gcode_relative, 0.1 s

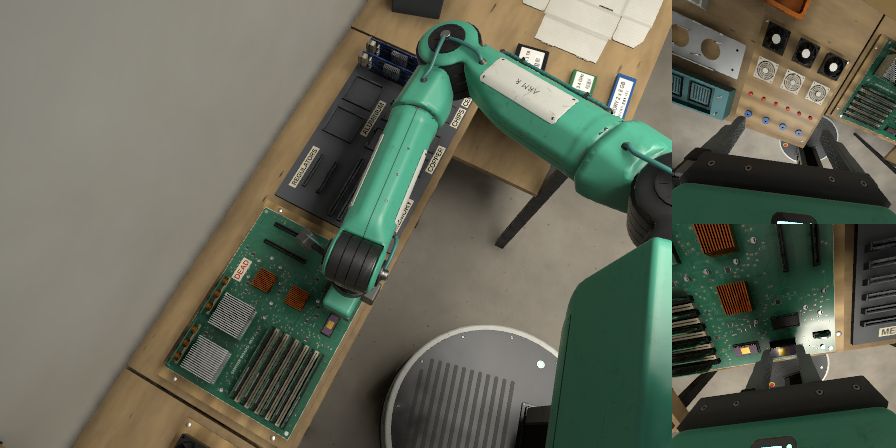R 437 -119 31, 0 0 -100, -22 -98 0, 35. L 511 334 224, 0 0 -100, 0 -100 0, 110. Base. Camera 399 97 981, 10 -33 -94, -96 -27 0

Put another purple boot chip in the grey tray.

T1 G91 G1 X-1.9 Y-15.0 Z5.2 A0.0 B0.0 C0.0 S0.0
T2 G91 G1 X0.2 Y0.3 Z-0.2
